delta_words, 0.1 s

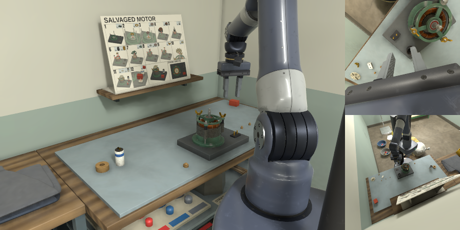R 222 304 1037, -1 100 -1, -98 -1 -22, 36. Base. Camera 514, 0 35 94, 100 0 0

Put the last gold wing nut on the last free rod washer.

R right 1 away 1 tipaway 0 B485454499
